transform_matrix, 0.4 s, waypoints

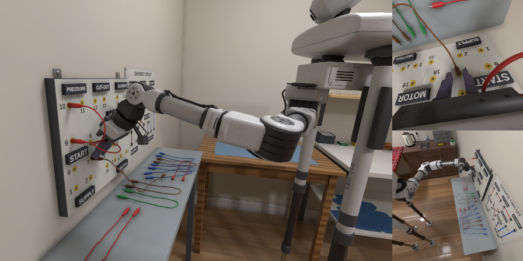R 901 157 1009, 59 -7 -80, 13 99 1, 26. Base. Camera 618 771 1247, 0 -97 -24, -100 -1 6
matrix: -0.795 0.131 0.592 0.901 0.110 0.991 -0.072 0.157 -0.596 0.008 -0.803 1.009; gripper: 0.026
base: 0.000 0.000 0.000

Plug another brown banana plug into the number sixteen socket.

matrix: -0.794 0.160 0.587 0.753 0.133 0.987 -0.089 0.171 -0.593 0.008 -0.805 1.034
